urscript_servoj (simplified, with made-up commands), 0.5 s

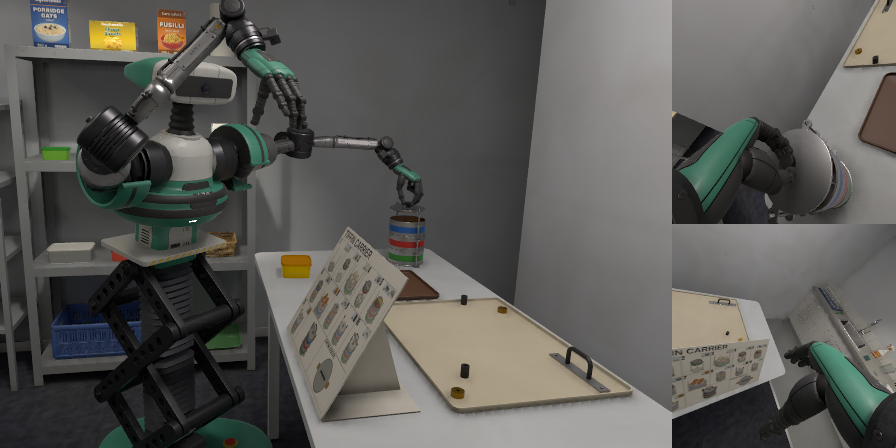R joints 113 33 -52 92 71 -115 49, 494 -136 1275, 0 0 -100, 100 0 0, 96, tips 15 -12 123, 21 106 124, 4 106 125, -13 107 122, -28 104 102. L joints 57 101 -62 45 131 -59 -46, 310 806 974, 2 -3 -100, -96 -28 -1, 17, tips 15 -30 124, 23 -62 126, 6 -63 125, -10 -43 56, -22 -42 51. Torso joints 232. Base. Camera 1206 -971 1312, -55 81 -21, 82 57 3
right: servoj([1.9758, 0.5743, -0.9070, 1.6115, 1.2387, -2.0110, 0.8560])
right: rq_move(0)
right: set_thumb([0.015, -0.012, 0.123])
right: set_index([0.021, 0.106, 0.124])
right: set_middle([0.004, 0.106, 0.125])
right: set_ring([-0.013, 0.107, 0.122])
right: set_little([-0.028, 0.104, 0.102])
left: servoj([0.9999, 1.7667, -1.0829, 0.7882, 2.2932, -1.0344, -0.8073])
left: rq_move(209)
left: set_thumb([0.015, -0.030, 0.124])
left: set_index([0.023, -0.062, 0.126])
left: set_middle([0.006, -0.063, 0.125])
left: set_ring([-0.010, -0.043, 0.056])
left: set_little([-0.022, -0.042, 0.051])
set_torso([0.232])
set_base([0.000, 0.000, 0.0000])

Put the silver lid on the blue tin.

right: servoj([1.9755, 0.5752, -0.9066, 1.6124, 1.2391, -2.0111, 0.8560])
left: servoj([1.0169, 1.7503, -1.2238, 0.7952, 2.4074, -0.9514, -0.8701])
left: rq_move(247)
left: set_thumb([0.015, -0.045, 0.120])
left: set_index([0.022, -0.053, 0.123])
left: set_middle([0.006, -0.056, 0.123])
left: set_ring([-0.011, -0.042, 0.056])
left: set_little([-0.021, -0.041, 0.051])
set_base([0.000, 0.000, -0.0001])
